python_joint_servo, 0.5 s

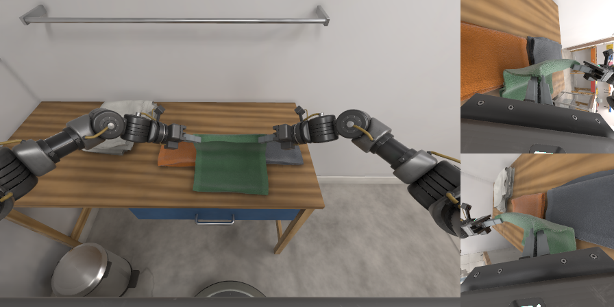R joints 51 35 -56 85 -48 -1 105, 621 -115 961, 32 74 -59, 34 -67 -66, 3. L joints 58 38 -71 86 -39 4 111, 622 120 961, 31 -75 -59, -35 -67 66, 3. Torso joints 831. Base. Head 0 52. Camera 126 0 1520, 61 0 -79, 0 -100 0
right.servo_j([0.889, 0.608, -0.982, 1.480, -0.843, -0.023, 1.838])
right.gripper.move(0.003)
left.servo_j([1.017, 0.664, -1.241, 1.495, -0.675, 0.067, 1.930])
left.gripper.move(0.003)
torso.move(0.831)
base.move(0.000, 0.000, 0.000)
head.move(0.000, 0.909)

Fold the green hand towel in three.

right.servo_j([0.789, 0.642, -0.976, 1.548, -0.862, -0.013, 1.906])
left.servo_j([0.923, 0.691, -1.238, 1.554, -0.689, 0.078, 1.985])
left.gripper.move(0.001)
